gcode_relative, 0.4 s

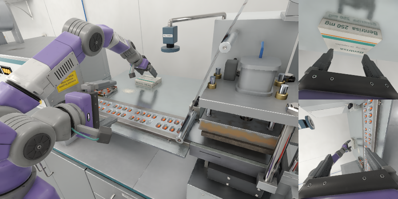R 198 377 178, -8 97 -24, 2 -24 -97, 94. L 13 885 53, 8 65 -76, -99 12 -1, 84. Camera 506 85 405, -46 74 -49, 87 50 -7

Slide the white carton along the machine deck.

T2 G91 G1 X3.8 Y-2.7 Z-4.3 A-1.8 B0.3 C0.5 S84.0
